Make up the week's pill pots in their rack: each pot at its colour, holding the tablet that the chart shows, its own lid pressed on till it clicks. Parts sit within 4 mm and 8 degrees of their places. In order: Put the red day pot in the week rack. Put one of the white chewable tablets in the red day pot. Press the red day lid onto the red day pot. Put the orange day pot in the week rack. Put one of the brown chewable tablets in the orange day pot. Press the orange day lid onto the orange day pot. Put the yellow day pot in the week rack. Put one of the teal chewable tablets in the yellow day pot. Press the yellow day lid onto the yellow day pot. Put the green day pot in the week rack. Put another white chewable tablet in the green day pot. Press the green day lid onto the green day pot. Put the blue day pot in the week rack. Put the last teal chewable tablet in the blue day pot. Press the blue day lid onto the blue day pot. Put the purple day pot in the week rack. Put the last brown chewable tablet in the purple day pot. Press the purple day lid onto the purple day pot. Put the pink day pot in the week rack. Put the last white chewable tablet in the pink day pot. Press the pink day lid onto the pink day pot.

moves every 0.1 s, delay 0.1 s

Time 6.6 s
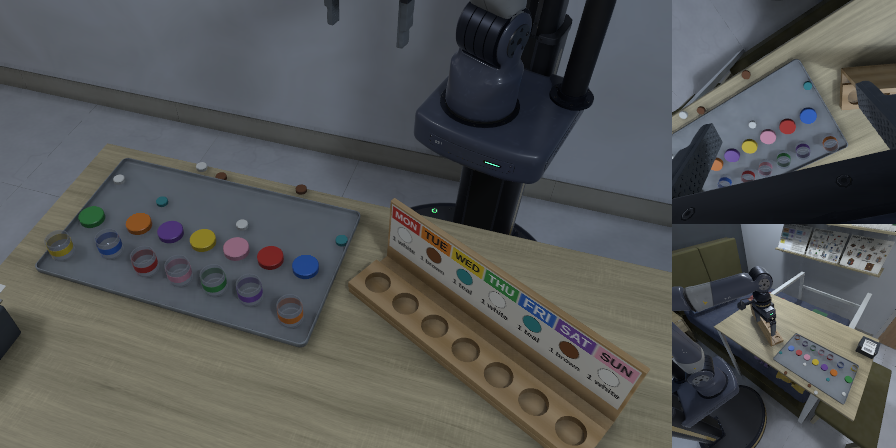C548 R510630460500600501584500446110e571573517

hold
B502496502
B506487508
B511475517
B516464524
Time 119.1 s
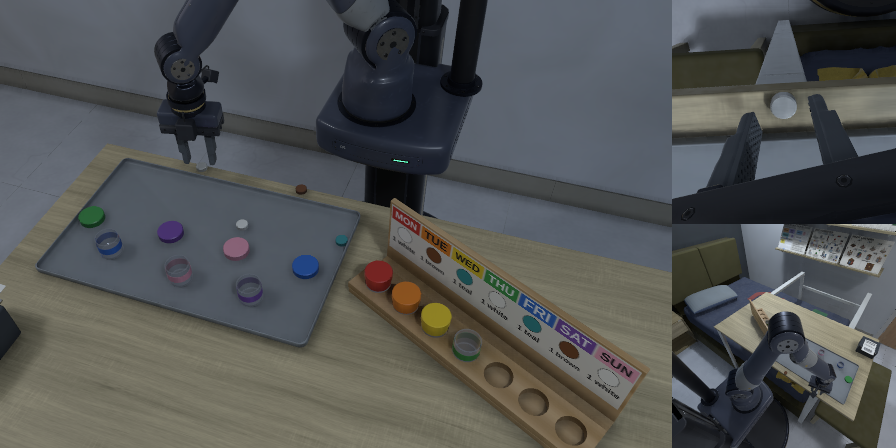C548 R429715481500600500600500493040e475586500

R500508501500500500478
R501504501
hold
hold
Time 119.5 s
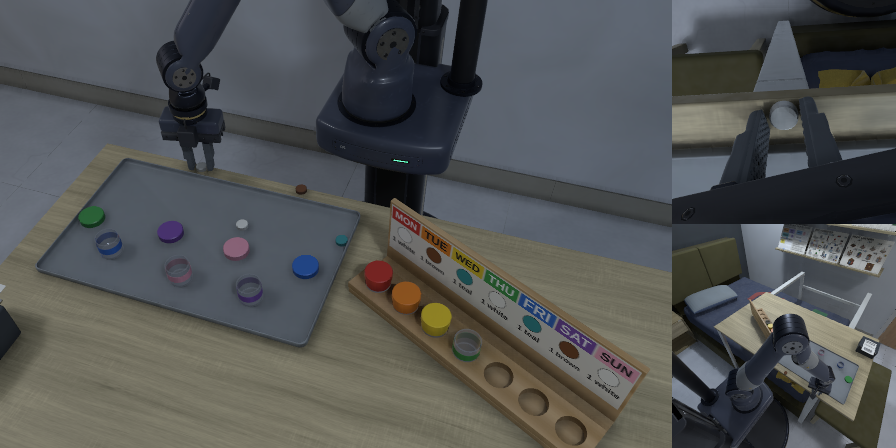C548 R429718481500600500600500493023e472588499

R500500500
hold
R500500500500500500497
R501499500
R501491500
R500481500
R500476500
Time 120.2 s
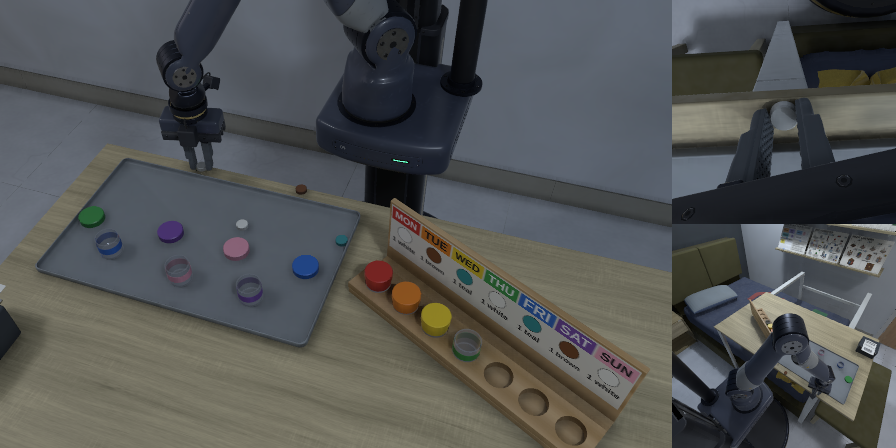C548 R429717481500600500600500493021e473587499

R501479500
R500487500
hold
hold
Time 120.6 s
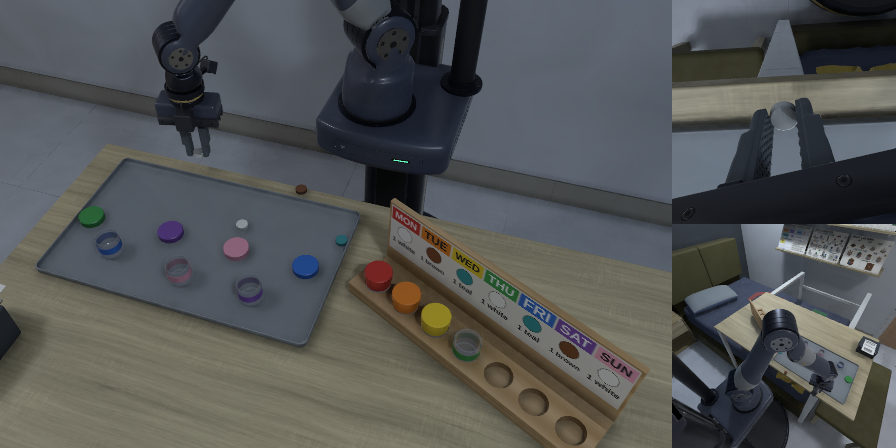C548 R429708481500600500600500493021e479584502

hold
R506487495500496500500
R514474488500492500500
R524471479500487501500
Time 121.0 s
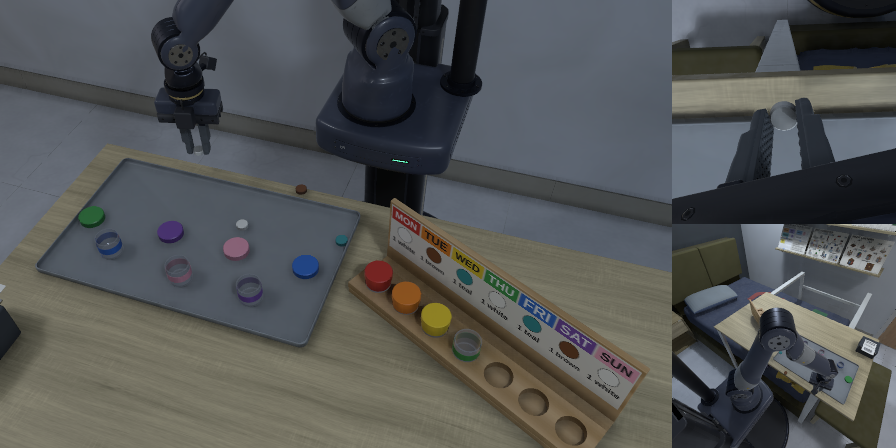C548 R431705480500600500600500497021e480583502

R532477472500483500500
R537482467500481500500
R538486465500481500500
R539489464500480499500
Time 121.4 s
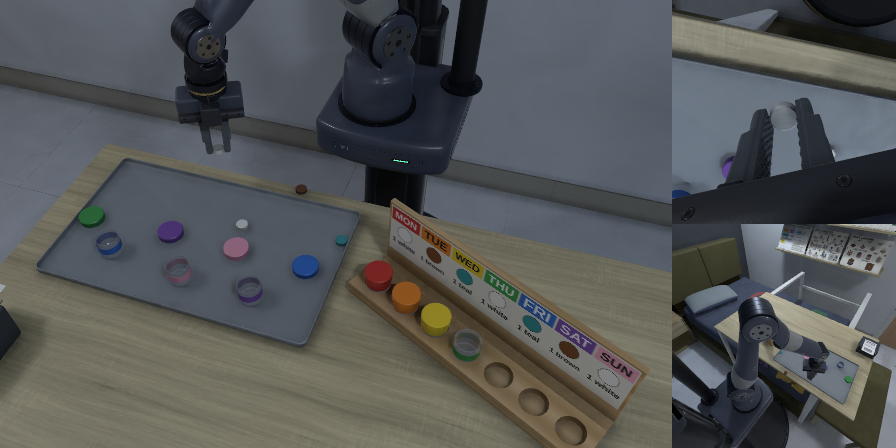C548 R445695467499600500598501522021e494578502

R539492465500480499500
R538493465499481499500
R539494464499481499500
R539495464500481499500
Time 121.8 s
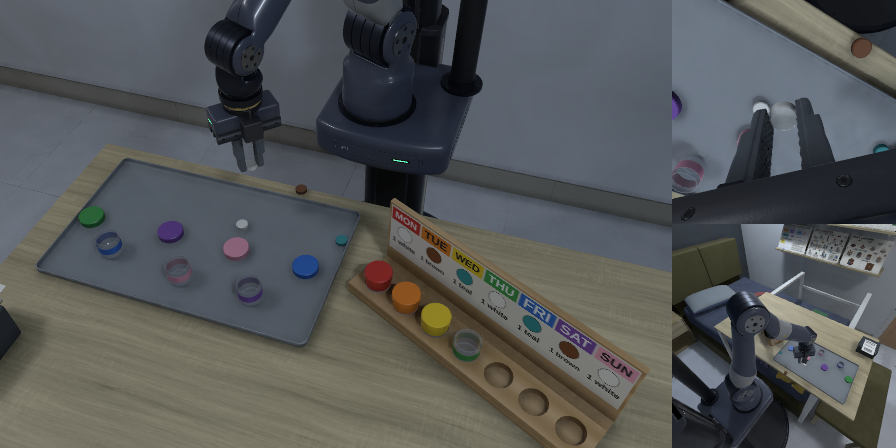C548 R462691451499600500587500549021e502576500

R539496464500481500500
R539497464499481500500
R539497464499481499500
R539498464500480499500
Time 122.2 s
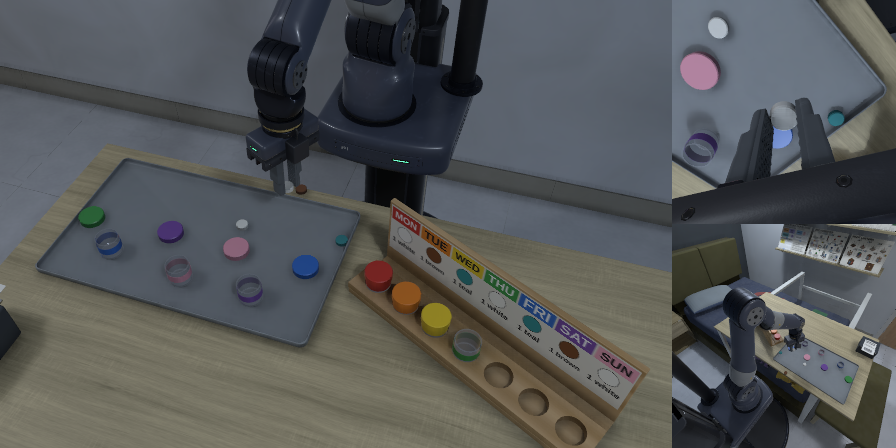C548 R479689435499600500569501572021e507576495

R539498463500481499500
R539498463500481499500
R539498463499480499500
R539498464499480499500
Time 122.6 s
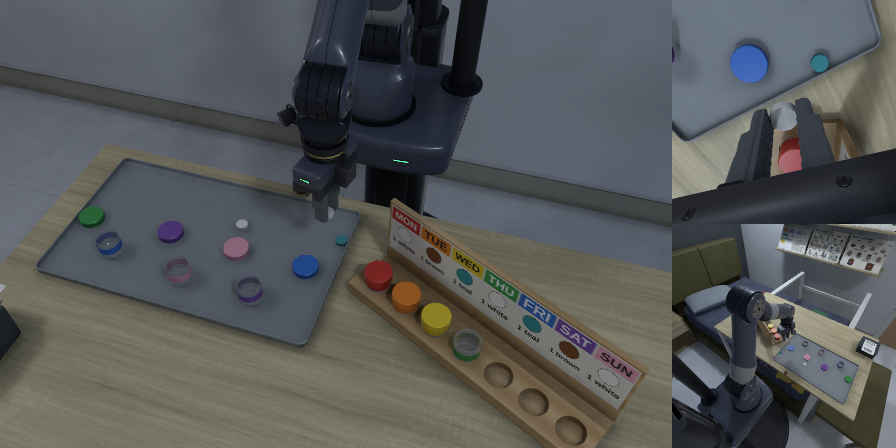C548 R496688419499600501545500589021e510579487

R539498464499481499500
R539499464500481500500
R539500464500481500500
R539501464499481499500
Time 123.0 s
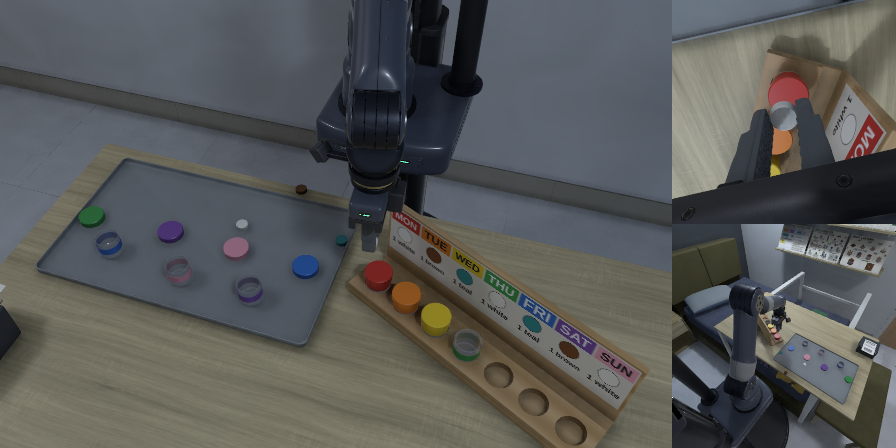C548 R515688401499600501514500599021e517585473

R539502464499481499500
R538503465499481500500
R538506465500481500500
R539510465500485499500
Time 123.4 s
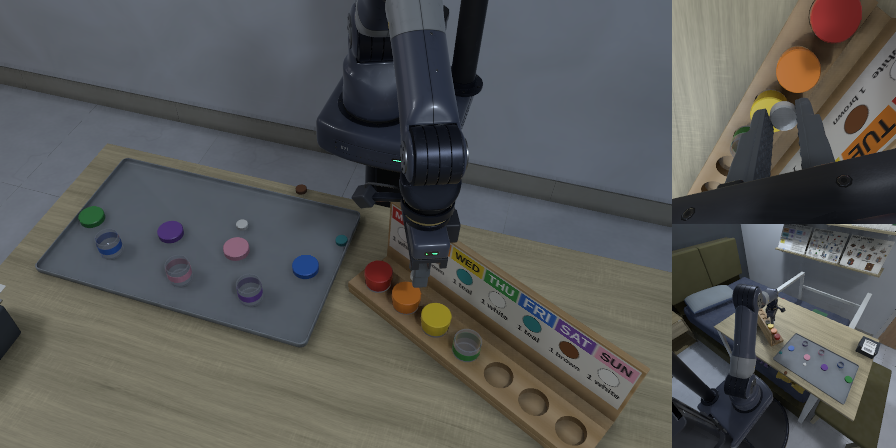C548 R530689388499600500489500599021e523590465

R538515466499490499500
R529523473
R521529480
R510527490
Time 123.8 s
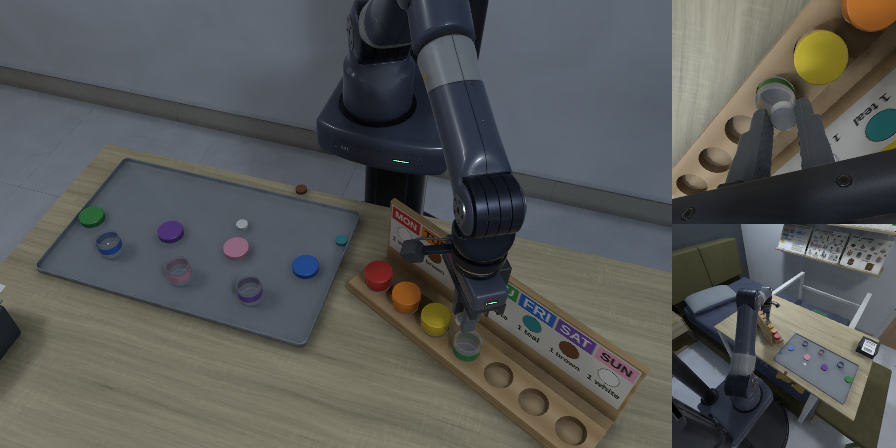C548 R545698374500600500476500597021e530603452

R503521498
R499510501
R499503501500500500500
hold
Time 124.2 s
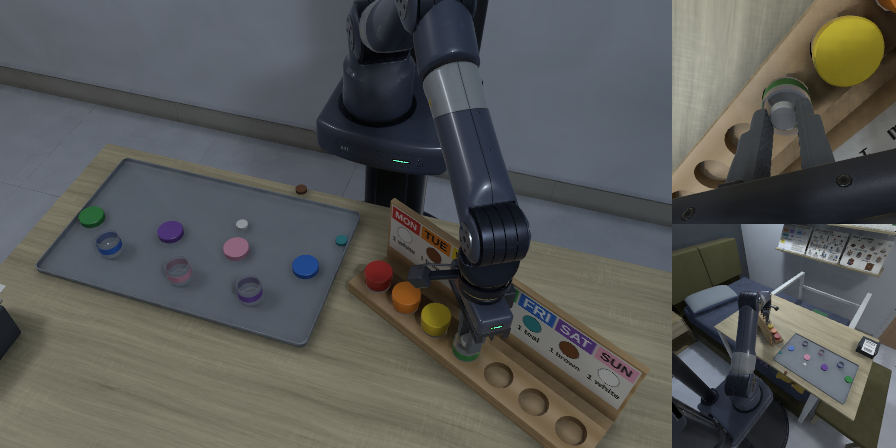C548 R546705372500600500477500597021e532609447

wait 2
R499499502
R499498503
hold
R499498502
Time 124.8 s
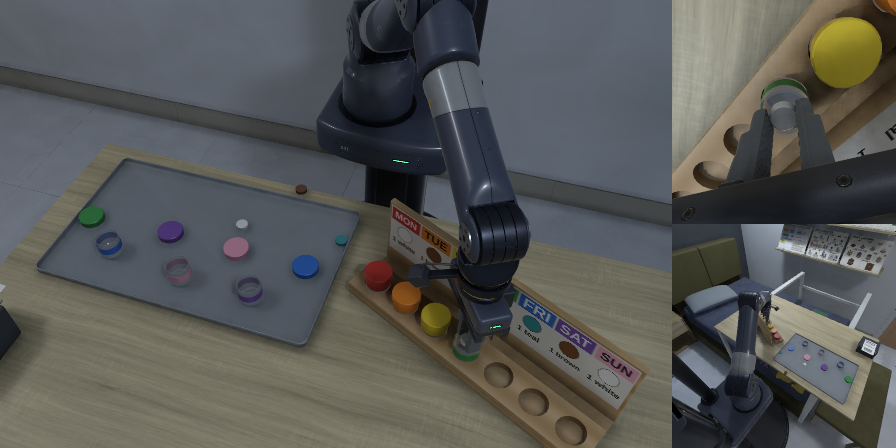C548 R546705373500600500477500597021e532608447

hold
hold
R499499501500500500507
hold
hold
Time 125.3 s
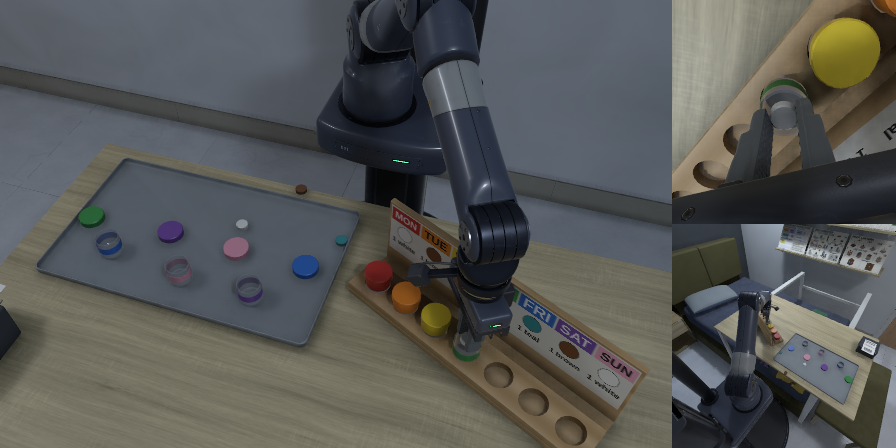C548 R546705373500600500477500597026e532608448

hold
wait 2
R497485503
R492471505
R478467511499502500500
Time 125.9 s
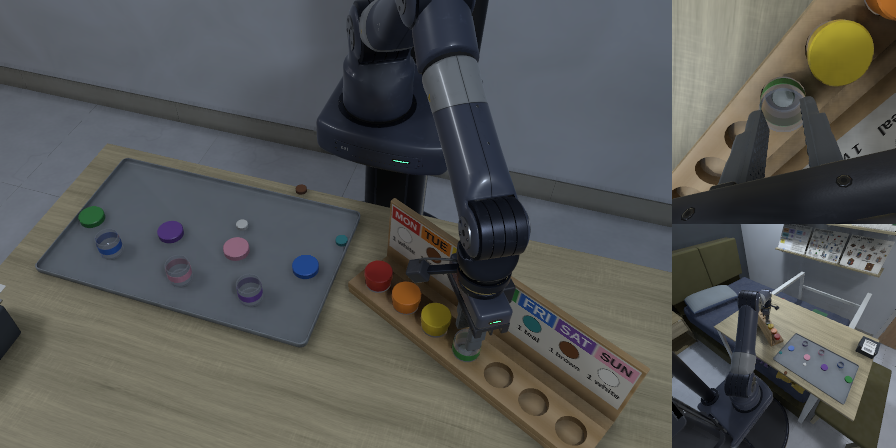C548 R545701373500600500477500597028e532607448

R464473517500504500500
R455479521500504500500
R451484523500504500536
R450489524500505500500
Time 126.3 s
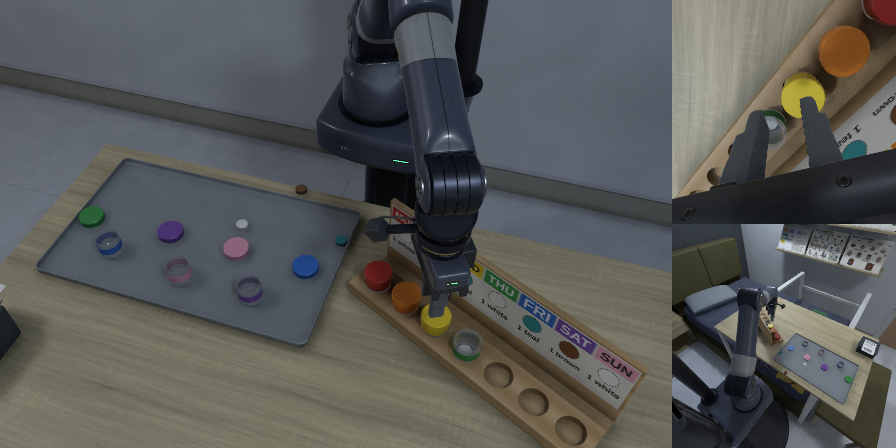C548 R530691380500600499482500598028e525597457

R450492524500505500500
R449494524500505500500
R449496523500504500500
R449497524501504501500
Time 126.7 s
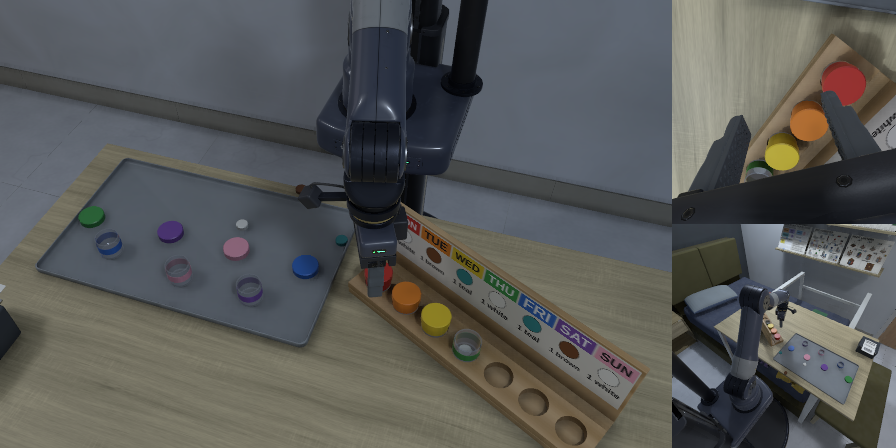C548 R505687392501600499489501599064e513589467

R449498524501505501500
R449499524500505500500
R450500523500505500500
R450500524500505501500
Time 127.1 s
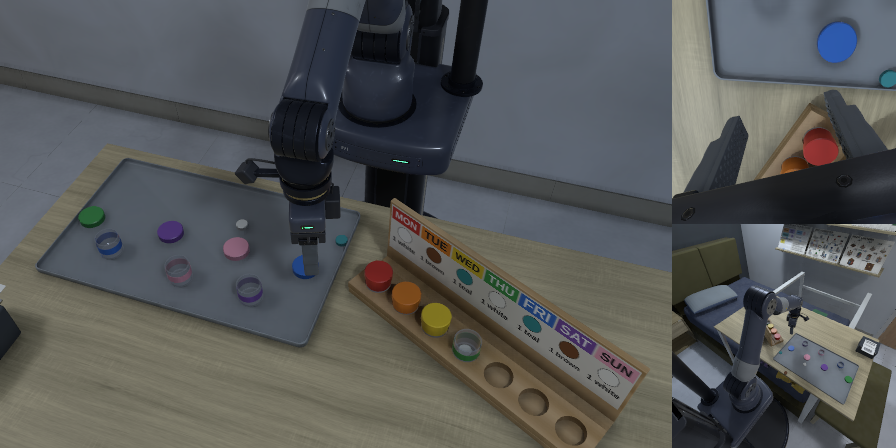C548 R483687402501600500497500600064e504586473

R450501524500504501500
R450501524500504501500
R449501523500505501500
R449500523500505500500
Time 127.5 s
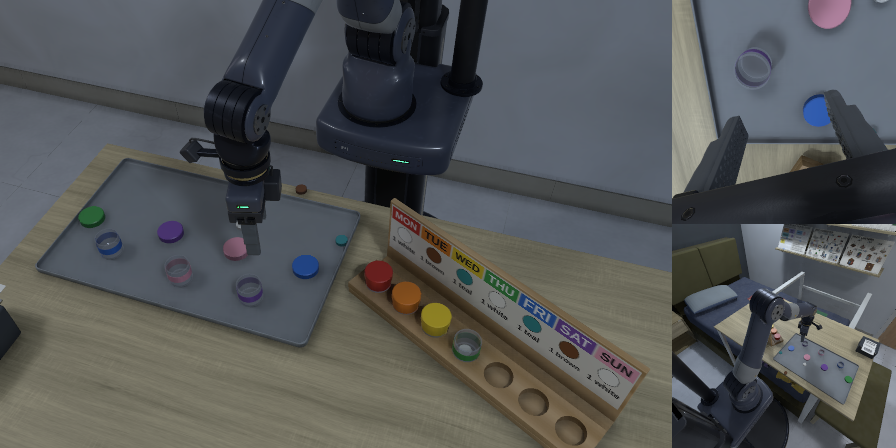C548 R464688411500600500503500600064e498586476

R450500523500504500500
R450501523500504501500
R449502524500505501500
R450503524501505500500
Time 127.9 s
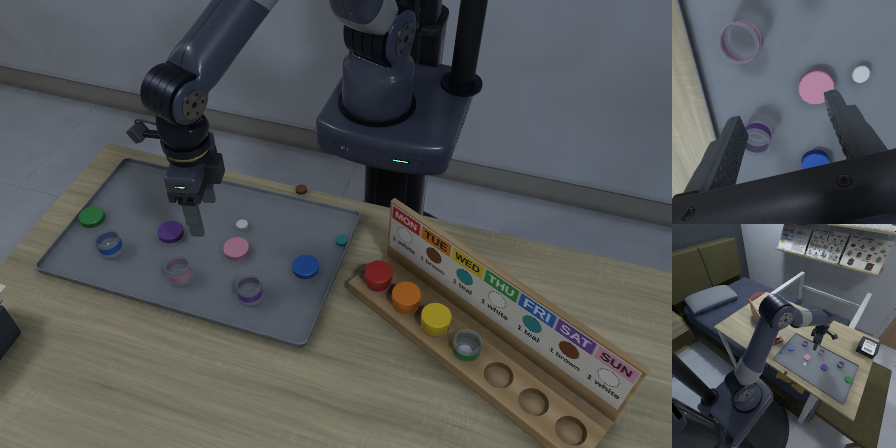C548 R442688421500600499509501600064e489587479

R449503523501505500500
R450504523500505501500
R451504523500504501500
R451506523500504501500
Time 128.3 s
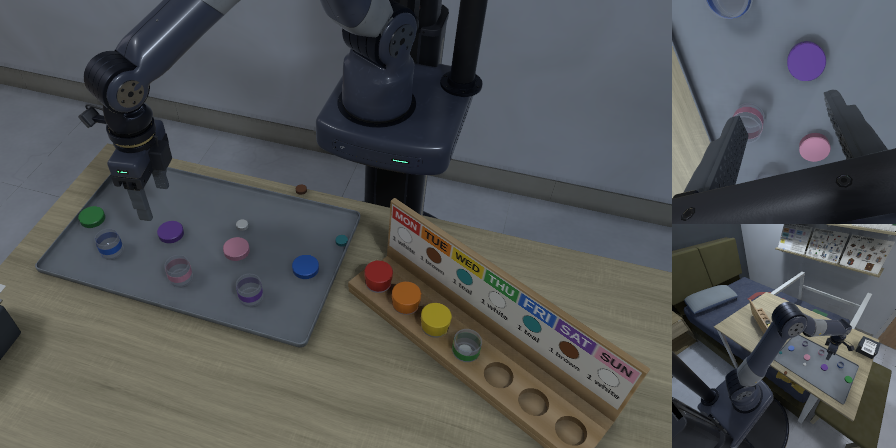C548 R417690432500600500517500599064e475593481

R450508523500505501500
R451511522500504500500
R452514522500503500500
R457519520500502501500
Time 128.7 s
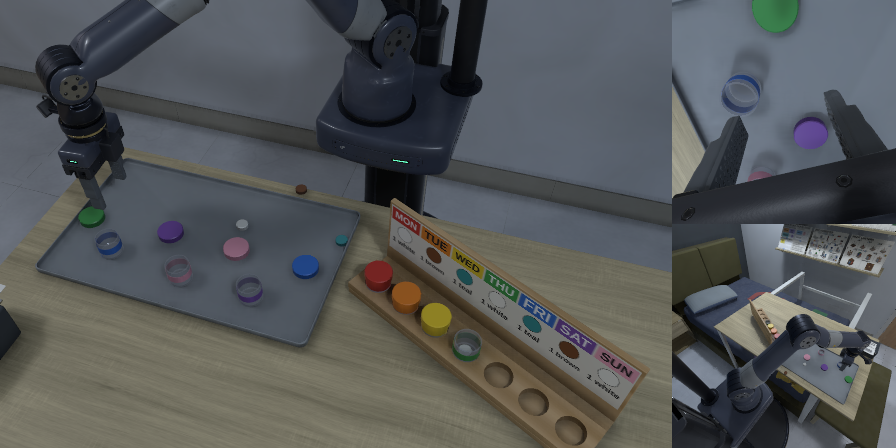C548 R398694440501600500522500597064e465599482

R462523518
R476523511
R488520506
R496511502
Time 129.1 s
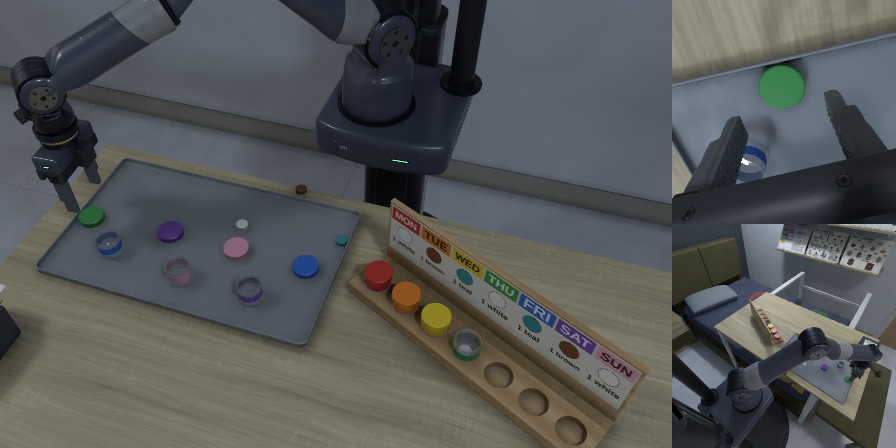C548 R384705447500600500524500597064e453611483

hold
hold
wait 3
R502499500
hold
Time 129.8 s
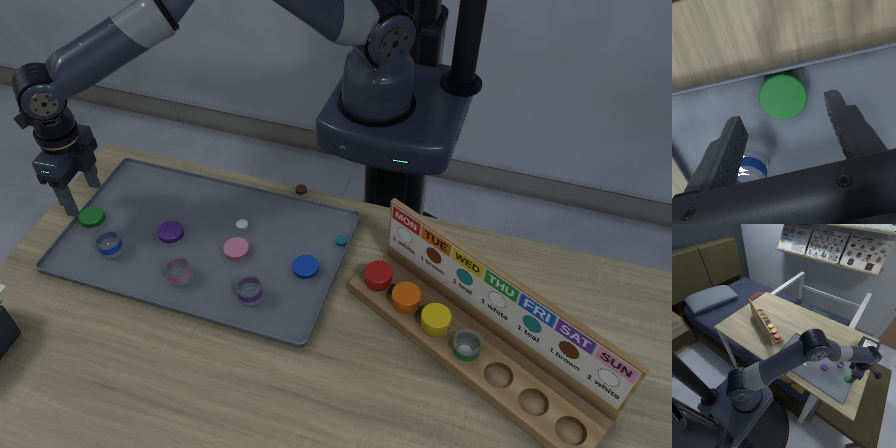C548 R384706447500600500524500597064e452612483

R502499500
hold
hold
R501509500
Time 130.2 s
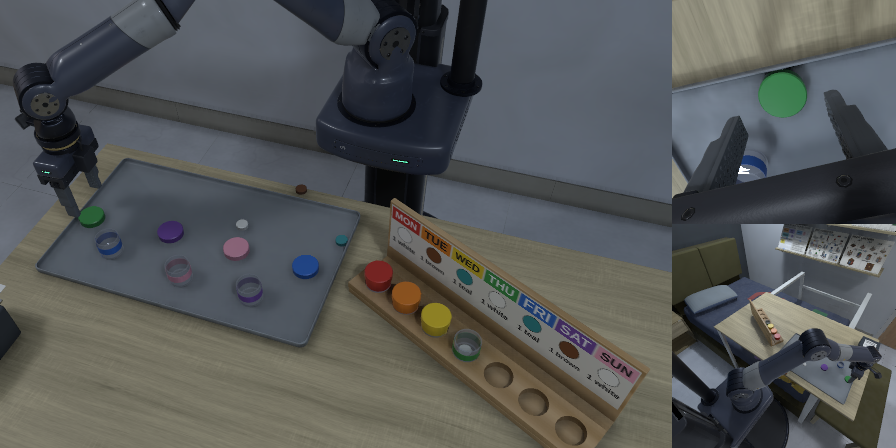C548 R384706447500600500524500597064e453611483

R501518500
R501522500
R501520500
R500515500
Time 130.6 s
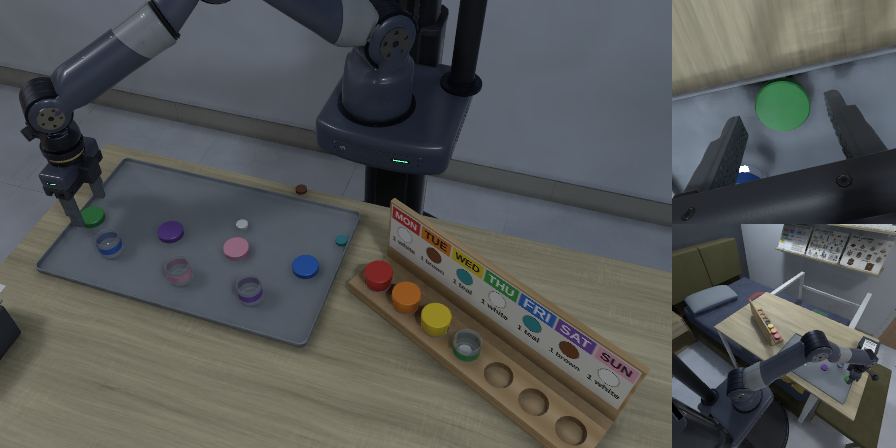C548 R384713447500600500524500597064e451614482

R500510500500500500473
R500504500
hold
hold
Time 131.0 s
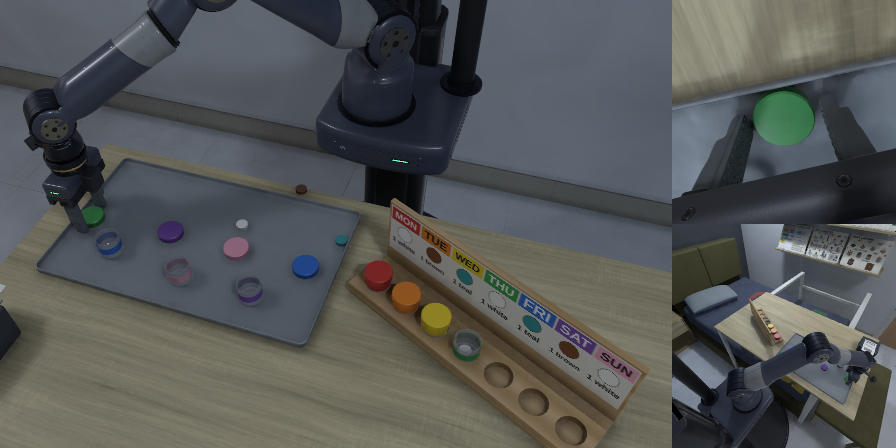C548 R384717446500600500524500597051e449617481

hold
hold
hold
R501499501500500500492
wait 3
R501490500
R501480500
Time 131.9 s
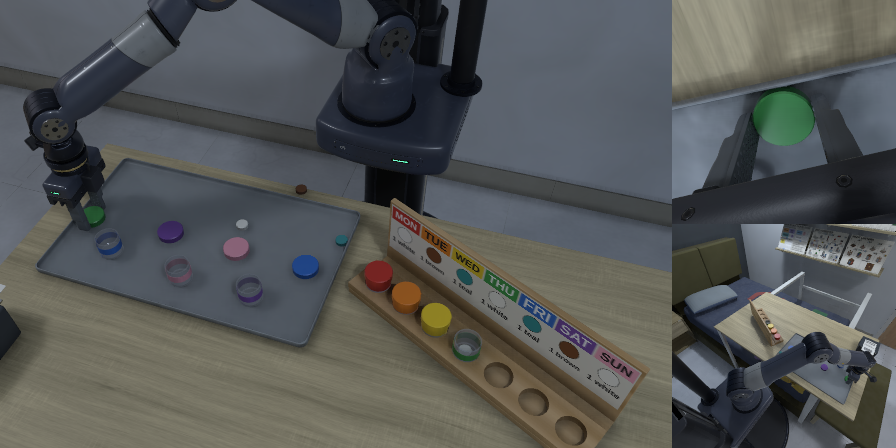C548 R384717447500600500524500597044e450616482

R501475500
R501478501
R500486501
hold
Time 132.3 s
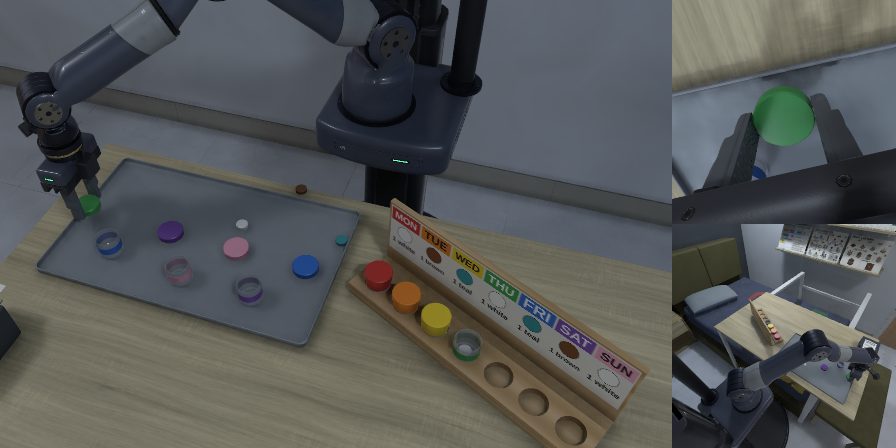C548 R384709446500600500524500597044e452613483

R501499500
hold
R502497500
R508487498
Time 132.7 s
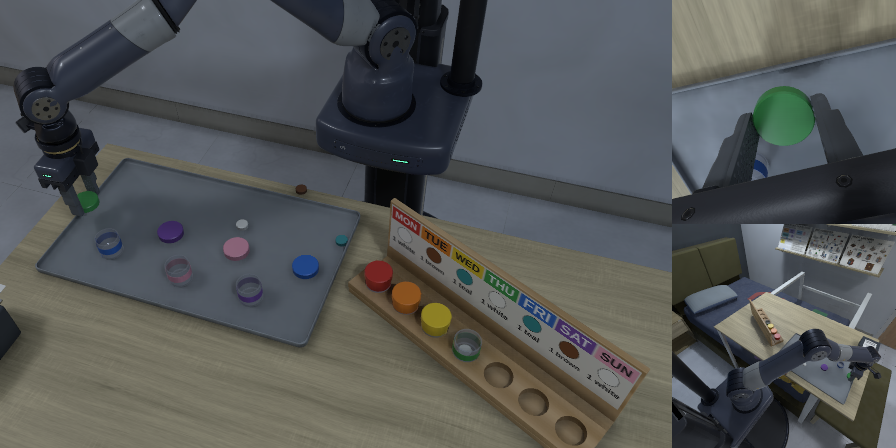C548 R384707446500600500524500597044e452612483

R516476494500499500500
R530473487500497500500
R542476482500496500500
R547481480500495500500
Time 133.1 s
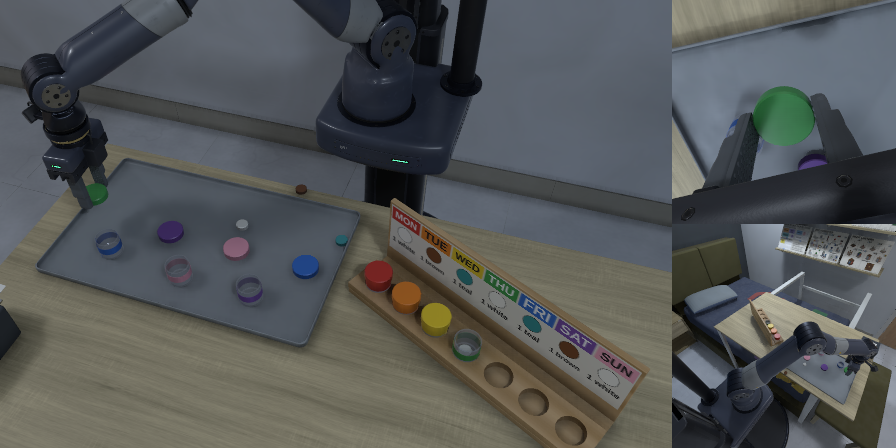C548 R396697441500600500520500598044e462602482

R549484479500495500500
R550488479500495499500
R550490479500496499500
R550492478500496499500
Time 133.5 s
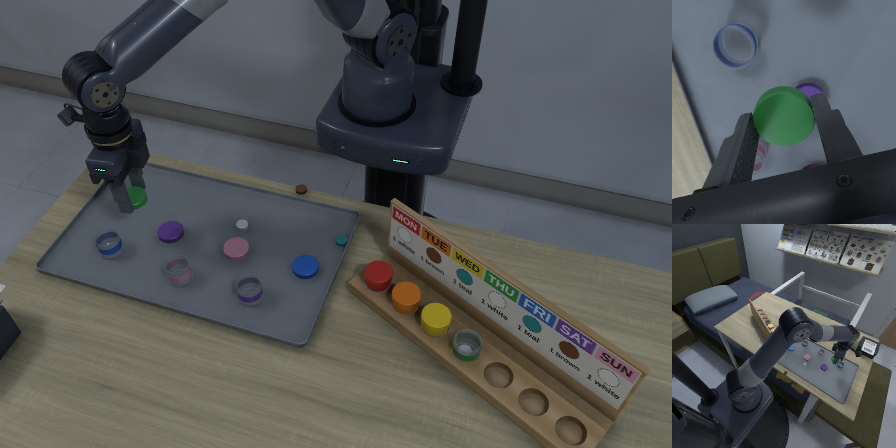C548 R417692431500600500513500599044e475593481

R550493479500495500500
R550494479499495500500
R550494478499496499500
R550495478500496499500
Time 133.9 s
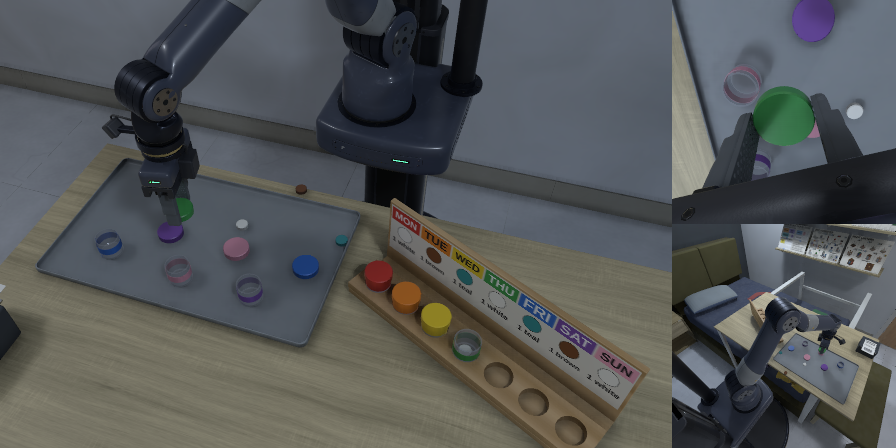C548 R436690423499600500507500600044e484589479

R551496478500495499500
R551497478500495499500
R550497479500495500500
R550497479500495500500
